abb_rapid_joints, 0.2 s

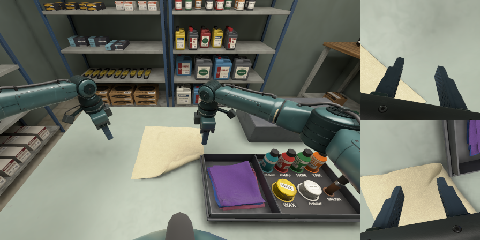R joints 79 19 -87 68 80 -85 -41, 557 -97 90, 1 1 -100, -100 0 -1, 50. L joints 91 45 -104 76 95 -74 -24, 557 291 112, 4 -5 -100, 81 59 1, 47. Torso joints 429. Base. Head 0 40. Camera 115 0 547, 77 0 -64, 0 -100 0
T_ROB_R: MoveAbsJ [78.6,18.9,-87.0,67.8,80.2,-84.7,-40.9], vmax, fine, tool0;
T_ROB_R: g_MoveTo 49.6;
T_ROB_L: MoveAbsJ [90.9,44.6,-103.7,75.6,95.2,-73.8,-23.6], vmax, fine, tool0;
T_ROB_L: g_MoveTo 46.8;
Set_torso [429.3];
Set_base [0.0,0.0,0.0];
Set_head [0.0,39.9];

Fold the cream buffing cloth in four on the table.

T_ROB_R: MoveAbsJ [78.7,18.9,-86.9,67.8,80.2,-84.8,-40.9], vmax, fine, tool0;
T_ROB_L: MoveAbsJ [90.9,41.0,-105.4,74.3,95.6,-73.2,-29.5], vmax, fine, tool0;
Set_head [0.0,40.0];
